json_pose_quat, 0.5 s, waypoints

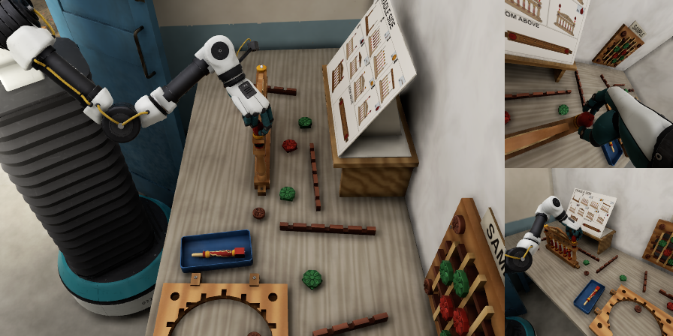R 463 -523 241, 0 0 -100, 25 -97 0, 28, tips 16 24 124, 25 67 126, 6 67 126, -10 42 56, -22 42 51. Base. Camera 42 -1302 1024, 31 61 -73, 86 -51 -6
{"arm": {"position": [0.463, -0.523, 0.241], "rotation": [0.002, 0.992, 0.126, 0.000], "gripper": 0.028, "thumb": [0.016, 0.024, 0.124], "index": [0.025, 0.067, 0.126], "middle": [0.006, 0.067, 0.126], "ring": [-0.010, 0.042, 0.056], "little": [-0.022, 0.042, 0.051]}, "base": [0.000, 0.000, 0.000]}

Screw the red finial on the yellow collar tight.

{"arm": {"position": [0.462, -0.522, 0.242], "rotation": [-0.001, 0.788, 0.616, 0.001], "gripper": 0.032, "thumb": [0.016, 0.023, 0.124], "index": [0.025, 0.071, 0.126], "middle": [0.006, 0.070, 0.126], "ring": [-0.010, 0.042, 0.059], "little": [-0.022, 0.041, 0.054]}, "base": [0.000, 0.000, 0.001]}
